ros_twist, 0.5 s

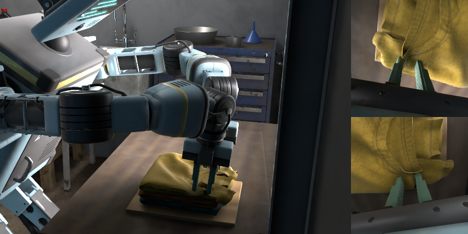R 568 -117 80, -10 -1 -99, 99 6 -10, 24. L 568 20 80, -6 0 -100, -100 -7 6, 24. Base. Camera 738 -1032 575, -24 92 -32, 97 26 1

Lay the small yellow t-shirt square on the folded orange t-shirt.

right_twist: {linear: {x: -0.012, y: 0.001, z: 0.001}, angular: {x: 0.01, y: -0.04, z: 0.00}}
right_gripper: {position: 0.011}
left_twist: {linear: {x: -0.011, y: -0.001, z: 0.002}, angular: {x: 0.00, y: -0.04, z: 0.00}}
left_gripper: {position: 0.011}
cmd_vel: {linear: {x: 0.000, y: 0.000}, angular: {z: 0.000}}
